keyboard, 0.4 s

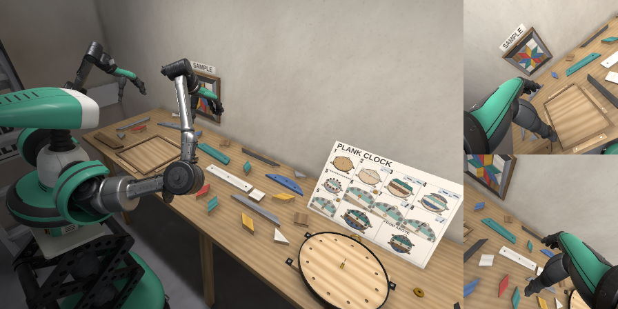R -98 405 838, 0 100 0, 67 0 74, 96, tips 15 -12 123, 21 106 124, 4 106 125, -13 107 122, -28 104 102. L -442 413 1054, 0 100 0, -67 0 -74, 96, tips 15 12 123, 21 -106 124, 4 -106 125, -13 -107 122, -28 -104 102. Base. Camera 764, 1 57 82, 100 -2 0

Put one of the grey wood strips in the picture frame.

B 55 45 1.0
